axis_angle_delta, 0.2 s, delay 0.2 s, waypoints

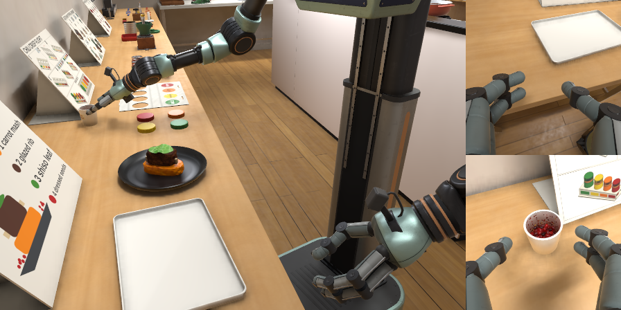R 577 -591 867, 67 -52 -53, -62 -79 0, 80, tips 0 -49 145, 12 48 147, -12 48 147. L 471 410 898, 67 -46 -58, -57 -82 0, 46, tips 0 32 146, 12 -31 146, -12 -30 146. Base. Camera 784 698 1298, -44 -77 -46, -86 51 -2

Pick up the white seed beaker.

right position: 2.3 -1.8 -2.8; rotation: -0.78 0.46 0.41 0.1; gripper: 8.0; thumb: 0.0 0.1 0.1; index: 0.0 0.0 0.0; middle: 0.0 0.0 0.0
left position: 0.0 0.0 0.0; rotation: 0.58 -0.01 -0.82 0.4; gripper: 4.5; thumb: 0.0 0.0 0.0; index: 0.0 0.0 0.0; middle: 0.0 0.0 0.0
base: 0.0 0.0 0.1
